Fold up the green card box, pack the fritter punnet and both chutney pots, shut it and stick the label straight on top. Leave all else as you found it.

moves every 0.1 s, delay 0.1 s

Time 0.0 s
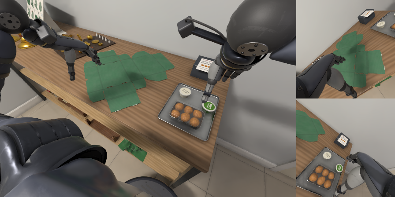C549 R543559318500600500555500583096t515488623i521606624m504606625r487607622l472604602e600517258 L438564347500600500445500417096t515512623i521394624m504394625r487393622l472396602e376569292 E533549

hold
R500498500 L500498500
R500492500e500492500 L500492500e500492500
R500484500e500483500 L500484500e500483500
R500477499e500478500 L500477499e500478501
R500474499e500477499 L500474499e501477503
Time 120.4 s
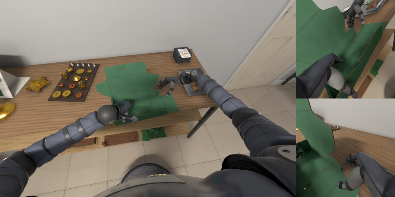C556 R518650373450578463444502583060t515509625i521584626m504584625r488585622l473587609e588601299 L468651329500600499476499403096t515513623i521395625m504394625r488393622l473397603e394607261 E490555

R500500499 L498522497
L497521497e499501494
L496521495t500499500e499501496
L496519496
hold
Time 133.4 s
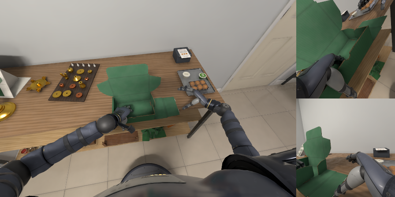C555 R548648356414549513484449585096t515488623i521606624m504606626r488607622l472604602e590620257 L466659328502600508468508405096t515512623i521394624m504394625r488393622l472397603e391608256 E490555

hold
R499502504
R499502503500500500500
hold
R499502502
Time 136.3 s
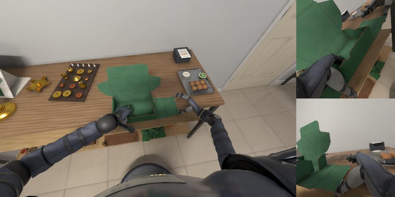C555 R541658353413546519493450586096t514487623i521606624m504606626r488607622l472604602e575626252 L466659328502600508469508405096t515512623i521394624m504394625r488393622l472397603e391608256 E490555

R499499503t502501500
R496490502
R493480502500501500500 Lm499504503
R492470506500508502500
R491467511498514505500
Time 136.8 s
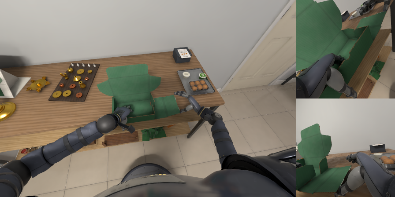C555 R540651354413546521494450586096t515488623i521606624m504606626r488607622l472604602e576626250 L466659328502600508469508405096t515512623i521394624m504394625r488393622l472397603e391608256 E490555

R487473514492512507500
R483482517485505507500
R481490519480500506500
R480494520478498506500
R479496518477496506500t502502500
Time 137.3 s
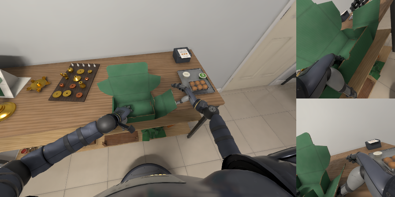C555 R532640360412542521509472595096t514487622i521606624m504606626r488607622l472604602e581624248 L466659328502600508468508405096t515512623i521394624m504393625r488393622l472397603e391608256 E490555

R478497516477494505500t502503500
R477501512478492503500 Lm500504503
R476504509479489502500t502504501
R475505508480488501500t502503501
R475505508480487500500
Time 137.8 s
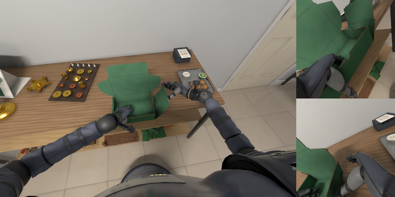C555 R519639365408538490494511599096t515490622i521606624m504606626r488607622l472604602e589618267 L466659328502600508469508405096t515512623i521394624m504393625r488393622l472397603e391608256 E490555

R473505506482485499500
R472505505484484498500
R472505504485483496500
R473504502486484495500
R477504495488497496500
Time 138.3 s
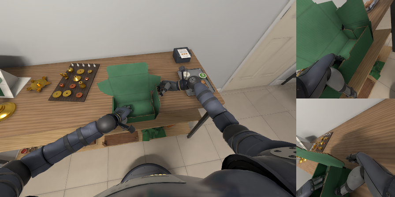C555 R505640364418533453468541585096t516491623i521606624m504606626r488607622l472604602e581613289 L466659328502600508469508405096t515512623i521394624m504393625r488393622l472397603e391608256 E490555

R484504488492512497500
R490506486498519499500
R493506489505520502500e514513463
R494508491512515502500
R494510491517510500500
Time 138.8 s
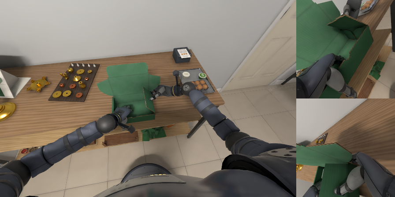C555 R498642359410532471487545588096t518492623i521606624m504606626r488607622l472604602e582616283 L466659328502600508469508405096t515512623i521394624m504394625r488393622l472397603e390608256 E490555

R496512492521505500500t497500500
R499513493521502501500
R501511497513501500500t493500500 Lm499504502
Rt492500500
Rt491499499
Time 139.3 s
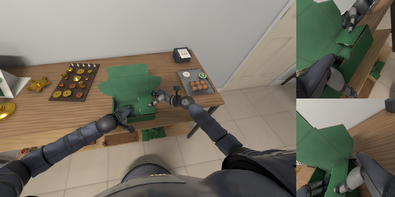C555 R498645355408537487493518598096t521493624i521606624m504606626r488607622l472604602e584620269 L466660328502600508469508405096t515512623i521394624m504393625r488393622l472397603e391608256 E490555

Rt491499499
Rt491499499i501500500
Lm499504503
R500504502501499500500t492499499
Lm499504504
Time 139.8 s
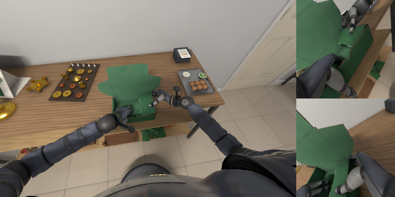C555 R498646355408537487493518598096t517494623i521606624m504606626r488607622l472604602e584620269 L466660328502600508469508405096t515512623i521394624m504393624r488393622l472397603e391608256 E490555

Ri500499500
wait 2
Lm499504503
Ri500499500
Ri500498501
Ri500497501
Ri499496501
Rt492499499i499495501
Ri499495501
Ri500494502
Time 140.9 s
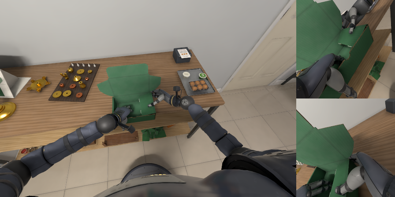C555 R498645355408537487493518598095t516494623i521602625m504606626r488607622l472604602e584620269 L466659328502600508468508405096t515512623i521394624m504393625r488393622l472397603e391608256 E490555

Ri500493502
Ri500493502
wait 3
Rt493500500
hold
hold
Ri501494501
L496516498
L497500496491500502500
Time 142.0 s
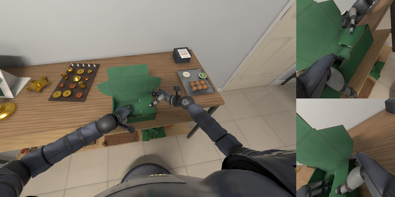C555 R498645356408537487493518598094t516493624i521599626m504606626r488607622l472604602e584620269 L466659328502600508468508405096t515512623i521394624m504394625r488393622l472397603e391608256 E490555

Ri500493502 L498479494
R501504500501500499500i500493502 L500460497m499507501
Ri499495501 L501450500497501501500m500500498
Ri499497500 L502454503500504500500m501497497e493483519
Ri499499500 L503463508502508498500m501496498
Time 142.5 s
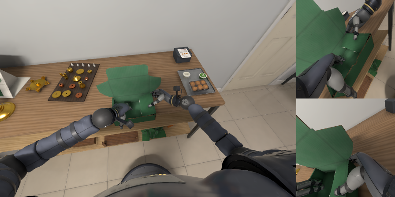C556 R498645355408537487493518598095t516490623i522594627m504606626r488607622l472604602e585620268 L466645325500600501468501405096t515512623i521394624m503398627r488393622l472397603e389604260 E490555

Ri499500500 L505477515505514496500
L508489521509519494500
Ri499500500 L509495523511521493500
L509495523511522492500
R501504500i500501500 L510497520510522491500
